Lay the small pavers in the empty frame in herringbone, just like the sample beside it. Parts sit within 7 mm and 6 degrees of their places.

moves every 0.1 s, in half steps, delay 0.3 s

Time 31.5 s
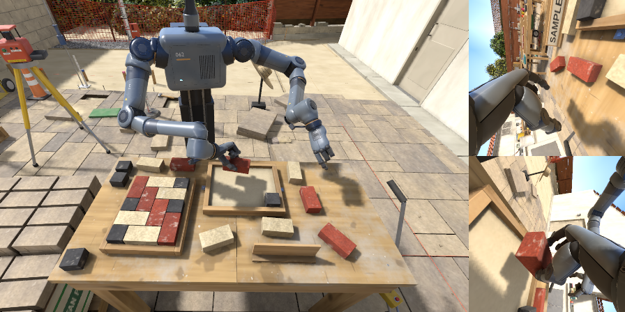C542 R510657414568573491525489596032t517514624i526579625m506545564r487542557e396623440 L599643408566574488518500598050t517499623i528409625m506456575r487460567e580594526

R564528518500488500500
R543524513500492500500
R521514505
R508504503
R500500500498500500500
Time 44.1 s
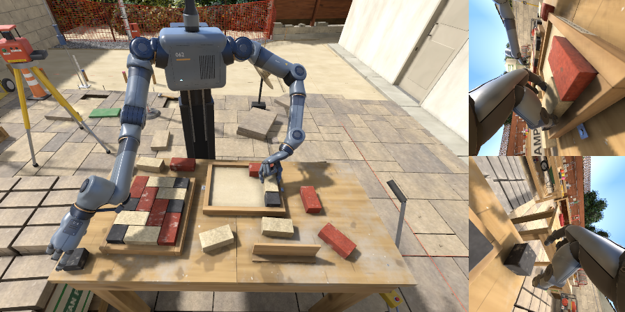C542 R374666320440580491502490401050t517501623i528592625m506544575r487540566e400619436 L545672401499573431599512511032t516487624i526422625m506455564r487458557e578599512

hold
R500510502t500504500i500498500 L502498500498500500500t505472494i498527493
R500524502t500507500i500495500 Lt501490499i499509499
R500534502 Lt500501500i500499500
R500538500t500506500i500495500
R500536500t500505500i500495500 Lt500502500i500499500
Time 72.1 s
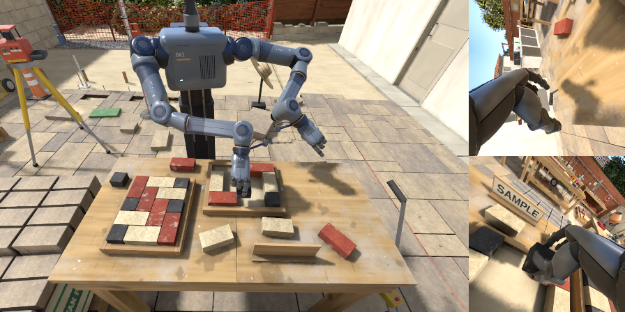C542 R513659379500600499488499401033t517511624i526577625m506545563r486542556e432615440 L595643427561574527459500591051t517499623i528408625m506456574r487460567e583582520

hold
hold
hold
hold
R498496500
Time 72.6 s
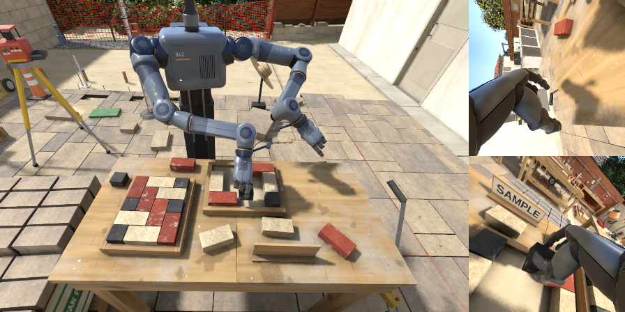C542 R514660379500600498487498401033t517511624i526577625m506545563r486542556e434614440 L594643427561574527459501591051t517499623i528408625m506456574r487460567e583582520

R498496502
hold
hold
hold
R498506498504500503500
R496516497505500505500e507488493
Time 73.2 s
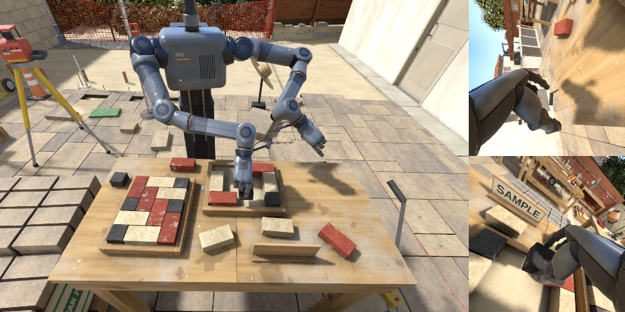C542 R514660379500600498487498401033t517511624i526577625m506545563r486542556e434614440 L594643427561574527459500591051t517499623i528408625m506456574r487460567e583582520

R498524498e504486490
R498528500t505536491e503496494
R498526500
R500522500
R500518502
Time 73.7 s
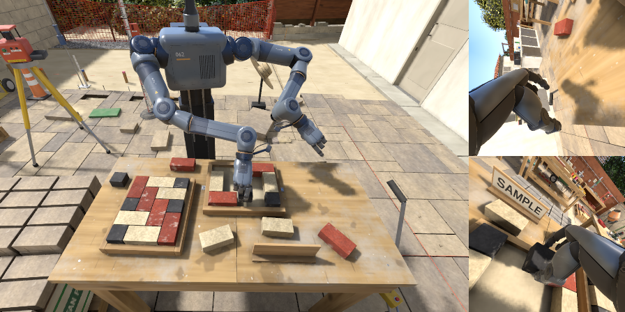C542 R514664379497600501487500401033t517511624i526577625m506545563r486542556e435612439 L595643427561574527459501591051t517499623i528408625m506456574r487460567e583582520

R498520502e502500498
R494520497e499494494
R491518493e495496493
R493510495e499498496
R496506497e500498498
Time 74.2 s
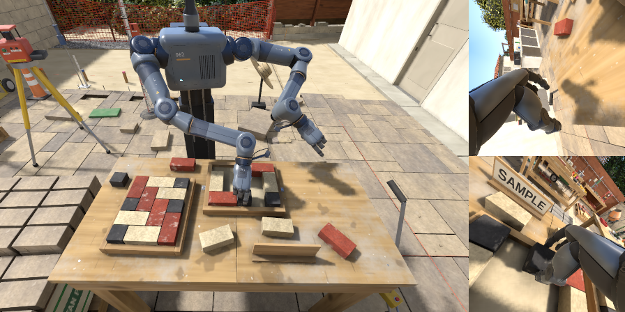C542 R514671379497600500487500401033t516511624i526577625m506545563r486542556e435613440 L595643427561574527459501591051t517499623i528408625m506456574r487460567e583582520

hold
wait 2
R496500499t502519498i498481496
Rt500501500i500500501
Rt500499500i500501500
Rt500499500i500501500
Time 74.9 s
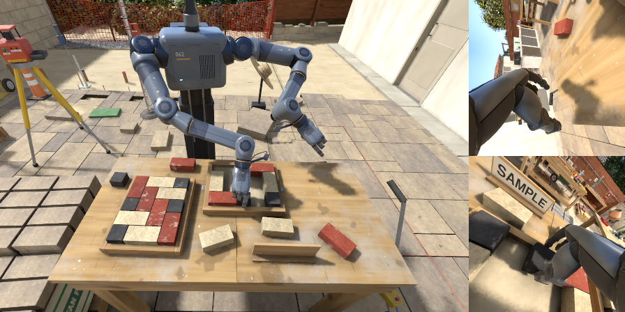C542 R513673378498600501487500401034t517511624i526577625m506545563r486542556e435612439 L595643427561574527459501591051t517499623i528408625m506456574r487460567e583582520

R498500500t500499500i500502500
R500498500t500499500i500502500
R500486500t500495500i501508500m500499504r500499504
R498472502t500490499i501512499m500498507r500498506
R477456506499500504500t500493500i501510500m500499508r500498507
R452450511501502508500t500498500m500500506r500499506
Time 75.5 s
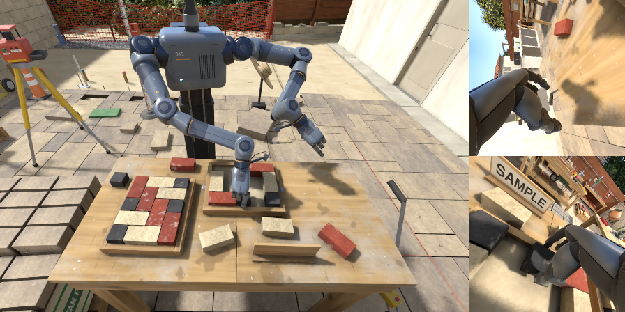C542 R513673378498600500487500401039t517507624i527580625m506545563r486542556e435612439 L594643427561574527459501591051t517499623i528408625m506456574r487460567e583582520

R425466514500502510500m500500505
R404488519500500512500m500500503e413522486 L498498500
R393500522499500516500m500500502r500500501e408522492
R391502523501500516500r500500501e412518496
R393502524501500516500e415514503
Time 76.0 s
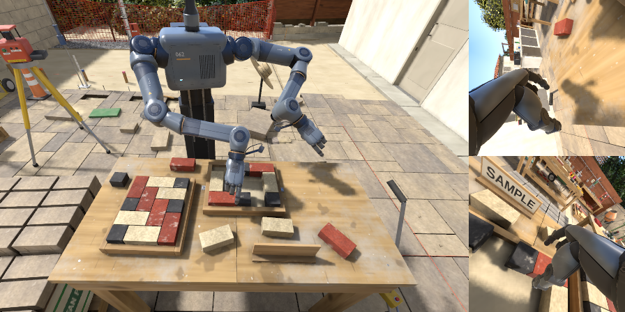C542 R503663380493600500486499401051t517500624i528592625m506544573r487540565e424614436 L595643427561574527459501591051t517499623i528408625m506456574r487460567e583582520

R393500522501502518500e418508505
R393502524501502520500e421504510
R393502524501500520500e421502512
R393502522501500518500e421496516
R391504521501502518500e422492518
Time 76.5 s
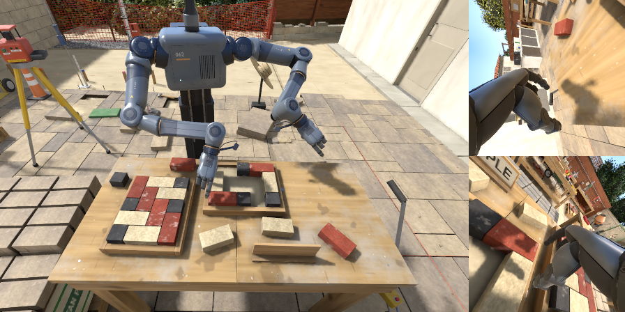C542 R474663386480598500486497401051t517501624i528592625m506543575r487540567e400618435 L594643427561574527459501591051t517499623i528408625m506456574r487460567e583582520

R393504523501502520500e424488520
R393504523501500520500e426486523
R395502522501500518500e425480525
R395500522499502518500e427474527
R395500522499502518500
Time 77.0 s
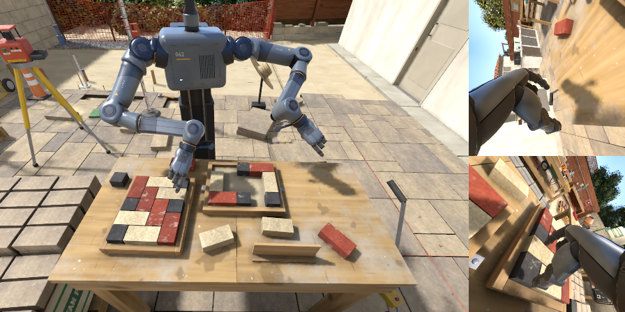C542 R445663392463593500486494401051t517501624i528592625m506543575r487540567e379617440 L594643427561574527459501591051t517499623i528408625m506456574r487460567e583582520

R395502522501500518500
R395502522501500518500
R393502522499502518500e436452536
R393502522499502516500e439446537
R397502522500502514500e443444540
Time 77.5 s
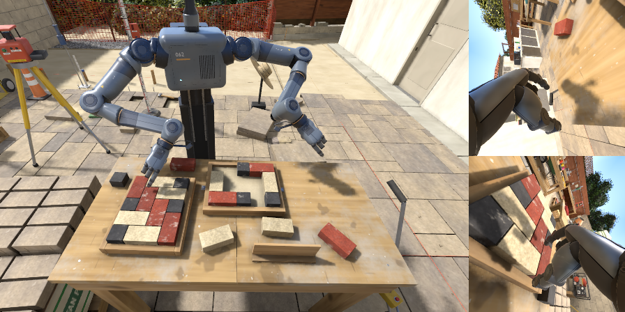C542 R416663398449586500487492401051t517501624i528592625m506543575r487540567e358610448 L594643427561574527459501591051t517499623i528408625m506456574r487460567e583582520

R406504519500500514500e454446535
R414504517500500512500
R433506514501500508500
R454508509499500506500
R475508504
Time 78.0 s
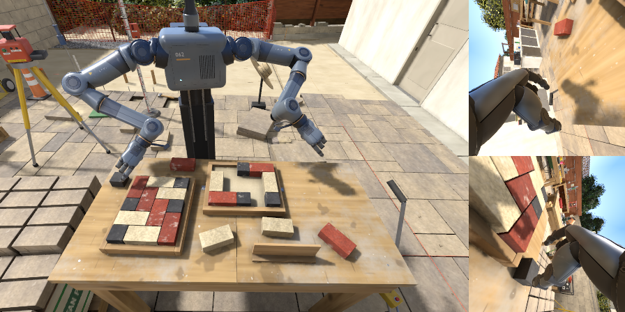C542 R388664404437578499488490401051t517501624i528592625m506543575r487540567e343595458 L594643427561574527459501591051t517499623i528408625m506456574r487460567e583582520

R488506502
hold
hold
hold
hold
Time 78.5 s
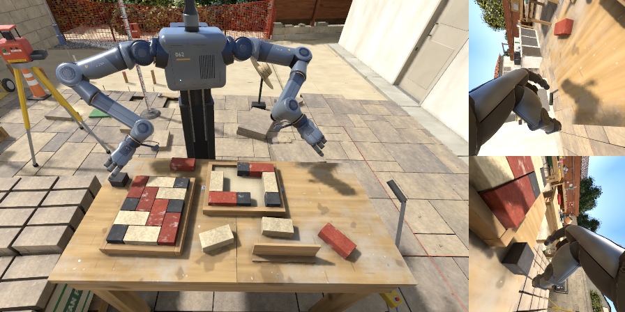C542 R377665406433575499489489401051t517501624i528592625m506543575r487540567e338589463 L594643427561574527459501591051t517499623i528408625m506456574r487460567e583582520

hold
hold
R502500500
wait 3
R500512500t500505500i500496500 L492500489500500502500
R500524500502500500500 L482500473499502504500
R500536500t500505500 L469498451497504508500
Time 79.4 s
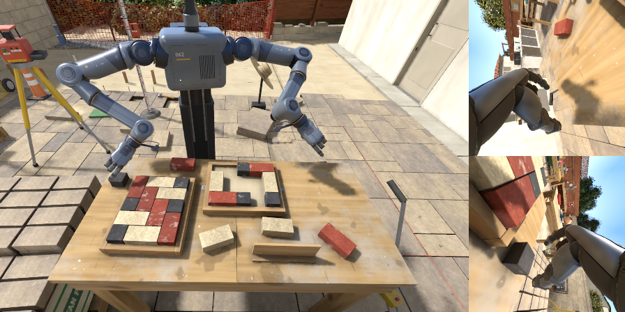C542 R377665406433574499489489401051t517501624i528592625m506543575r487540567e338589463 L594643427561574527459501591051t517499623i528408625m506456574r487460567e583582520

R500542500t500505500i500497500 L458498431494506513500
R500538500i500496500 L452498421493508517500
R500528500t500504500 L450498419493510519500
R500518500t500503500i500496500 L448496417491512521500
R502510500t500503500i500496500 L448496417490512523500
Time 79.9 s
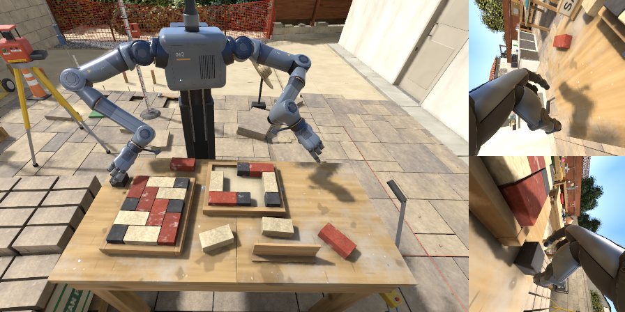C542 R377673406433574500489490401042t517507624i527587625m506543575r487540567e340594463 L587643415556580523462500593051t517499623i528408625m506456574r487460567e581588513

R500504500i500496500 L450498417492512523500
Rt500498500i500496500 L450498417492512523500e479510444
Ri500495500 L450502417492514523500e476510446
Rt500512499i499489498m500500499r500500499 L450508417492514525500
Rt501526497i498476495m500500497r500500497 L452520419492512525500
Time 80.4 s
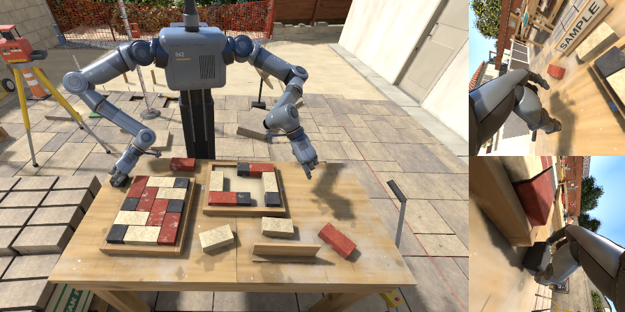C542 R377677406433574500489490401036t517510624i527581625m506543575r487540567e341597463 L572643392541591512472500596051t517499623i528408625m506456574r487460567e576596498

Rt503537492i498468490 L454528422492512525500
Rm500500497r500500497 L455540426494512523500
Rt505537491i497465489m500500497r500500497 L459550429495512521500
Rm500500497r500500497 L465558438495510521500
Rt507536491m500500497r500500497 L470558447497508520500
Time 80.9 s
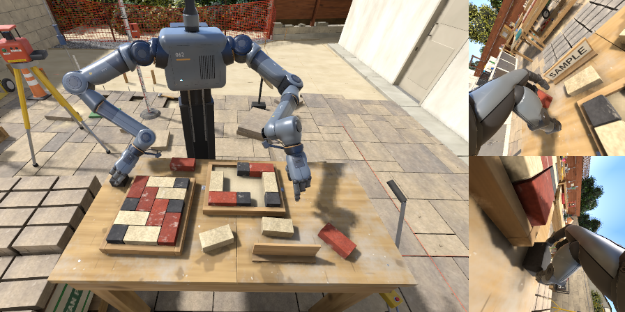C542 R377677406433574500489490401032t515512623i526578625m506544572r487540564e341597463 L558648370520598503483500599051t517499623i528408625m506456574r487460567e567600482

R500488500 L476556458498506514500
R502474500m500500497r500501497 L483548467496506510500
R508452503500494500500 L489538480497504508500
R519430507500484500500m500500497e486450502 L494526489499502506500
R547420511500472500500t507536491m500501498r500501499e490454498 L499514496
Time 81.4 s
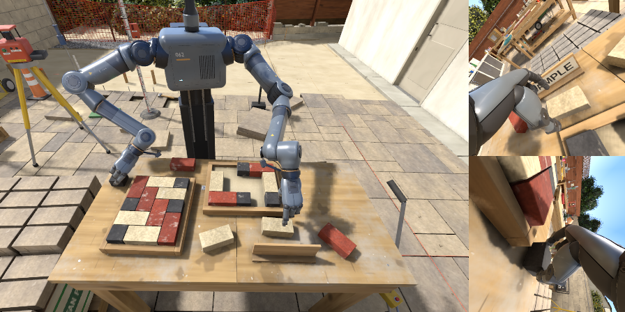C542 R377676406433574500489490401032t514513623i526578625m506544568r487540560e341597463 L549662355503600500492500600051t517499623i528408625m506456574r487460567e554604469

R578422516500462500500e499474494 L500506498
R602442520500456502500e508504485
R616464522500452502500e518528478
R624484524500450500500e526546476
R626494524500448498500e530548474
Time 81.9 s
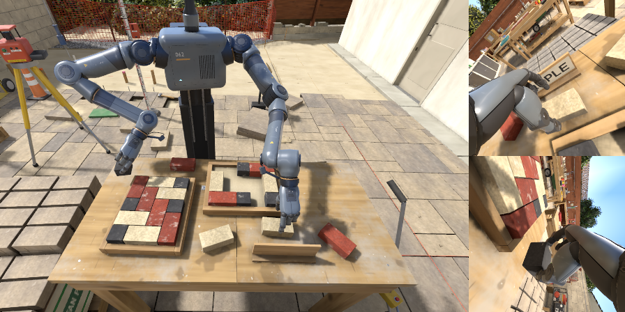C542 R389658408435574484512490401032t515513624i526578625m506545564r487542557e338587463 L547667352500600500493500600051t517499623i528408625m506456574r487460567e548605465

R626498524500444500500e533544473
R626500524500442500500e535540471
R626500522500444500500e540536466
R624500522500444498500e544530466
R624500522502444498500t508536491m500500499r500501499e544524464
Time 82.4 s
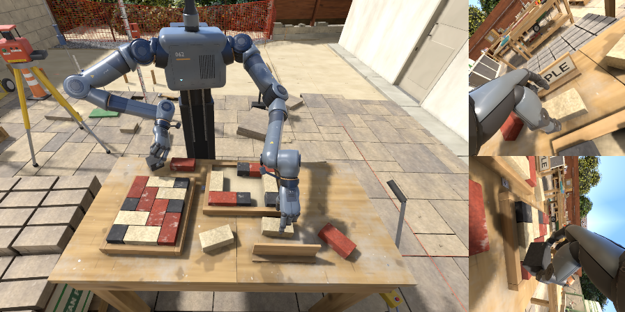C542 R423654413450574455557490419032t515513624i526578625m506545564r487542557e345598456 L547667352500600499493501600051t517499623i528408625m506456574r487460567e548605465

R624500522502446498500e551520461
R624500522500448498500e557518458
R622500521500450498500e561516459
R613506518502456500500e563514461
R599512514502464500500e560512469
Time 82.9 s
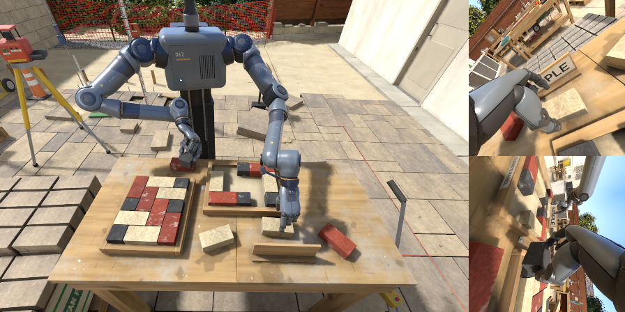C542 R458654418478574437589490456033t517512624i526578625m506545563r486543556e357606446 L547667352500600499493501600051t517499623i528408625m506456574r487460567e548605465

R577518512500472498500e548512479
R553522510500482498500e532510487
R528516504502490498500
R512508502502494498500
hold
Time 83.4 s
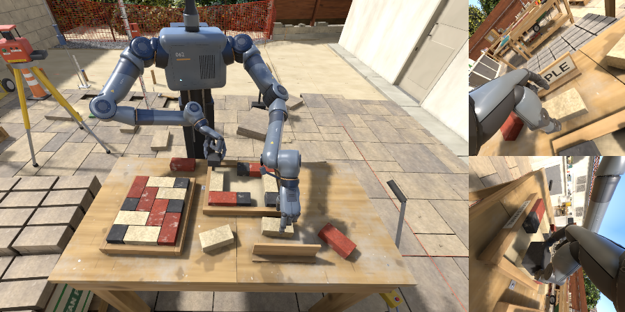C542 R484657422500574433599490489033t518512624i526578625m506545563r486543556e373610437 L548667352500600499493500600051t517499623i528408625m506456574r487460567e548605465

hold
hold
R502506502500498502500
R502514502500496502500t504536491
R502514502
R500514502
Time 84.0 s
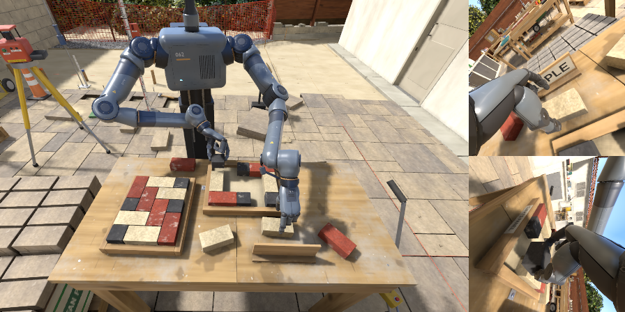C542 R487659422503575433599490492033t518512624i526578625m506545563r486543556e375611437 L547667352500600499493501600051t517499623i528408625m506456574r487460567e548605465

R500516502
R500518502
R500520500
R500520498
R500520498
